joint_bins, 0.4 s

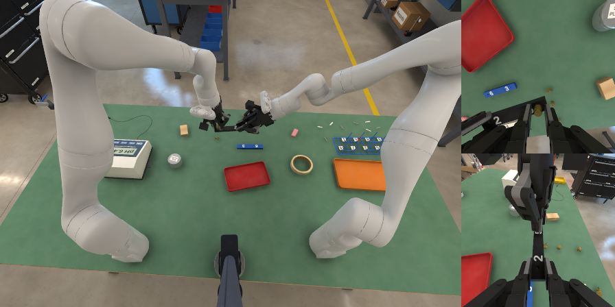R joints -28 51 -52 112 -30 20 113, 495 -59 145, 8 76 -65, 99 -2 11, 19. L joints 33 32 3 95 -7 45 -5, 498 43 149, 10 -13 -99, 37 93 -8, 21. Camera -89 -1 814, 55 -1 -83, -2 -100 0

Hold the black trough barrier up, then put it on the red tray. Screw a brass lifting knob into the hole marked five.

128 128 128 128 128 128 128 0 143 128 152 128 108 132 49 62
